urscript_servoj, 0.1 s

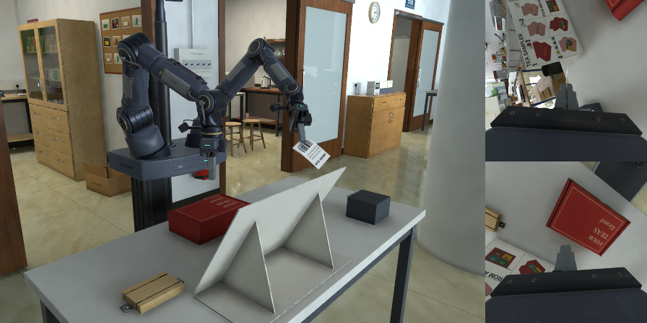R joints 5 40 7 81 -28 63 -22, 548 -243 203, 0 0 -100, -59 81 0, 0. L joints 4 37 10 90 27 20 22, 642 96 277, 57 -52 -64, -49 40 -77, 0. Torso joints 580. Base. Camera 1352 -969 538, -66 71 -26, 73 68 1
servoj([0.0900, 0.6927, 0.1269, 1.4061, -0.4939, 1.0990, -0.3808]) # right
rq_move(255) # right
servoj([0.0752, 0.6407, 0.1743, 1.5655, 0.4694, 0.3437, 0.3835]) # left
rq_move(254) # left
set_torso([0.580])
set_base([0.000, 0.000, 0.0000])

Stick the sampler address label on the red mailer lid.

servoj([-0.1449, 0.5895, 0.0579, 1.6660, 0.4300, 0.2651, 0.5318]) # left
rq_move(255) # left
set_base([0.000, 0.000, 0.0001])
